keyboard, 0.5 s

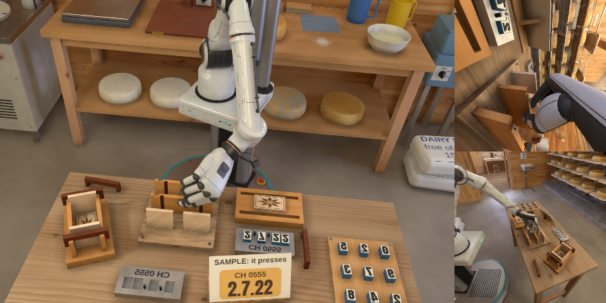R -75 987 896, -76 64 5, -7 -1 -100, 0, tips 21 53 176, 23 79 178, 9 62 98, -14 57 87, -30 57 78. Base. Camera 1074, 4 66 75, 100 -6 0

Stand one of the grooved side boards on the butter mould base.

> d11 r62 w4 index 0 -1 -1 middle 0 0 -6 ring -1 2 -5 little -1 2 -4
